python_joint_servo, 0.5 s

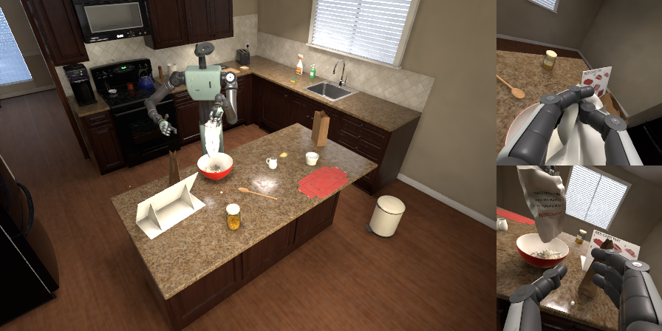R joints -2 51 -8 117 -20 2 116, 596 -205 1209, 76 64 -10, 62 -67 42, 36, tips 0 -27 145, 23 26 146, 0 26 147, -23 26 147. L joints 33 2 -6 114 -27 -78 146, 716 142 1353, 92 -12 -38, 4 -91 40, 0, tips 0 -2 141, 23 11 141, 0 -16 152, -23 -21 145. Torso joints 927. Base. Camera 2543 367 2303, -81 1 -59, 1 100 0
right.servo_j([-0.040, 0.898, -0.145, 2.049, -0.345, 0.027, 2.022])
right.gripper.move(0.036)
right.move_thumb(0.000, -0.027, 0.145)
right.move_index(0.023, 0.026, 0.146)
right.move_middle(0.000, 0.026, 0.147)
right.move_ring(-0.023, 0.026, 0.147)
left.servo_j([0.581, 0.043, -0.105, 1.996, -0.469, -1.355, 2.540])
left.gripper.move(0.000)
left.move_thumb(0.000, -0.002, 0.141)
left.move_index(0.023, 0.011, 0.141)
left.move_middle(0.000, -0.016, 0.152)
left.move_ring(-0.023, -0.021, 0.145)
torso.move(0.927)
base.move(0.000, 0.000, 0.000)

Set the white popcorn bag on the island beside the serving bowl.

right.move_middle(0.000, 0.026, 0.146)
left.servo_j([0.534, 0.305, -0.116, 2.088, -0.453, -1.435, 2.452])
left.move_thumb(0.000, -0.016, 0.132)
left.move_middle(0.000, 0.012, 0.140)
left.move_ring(-0.023, -0.021, 0.144)
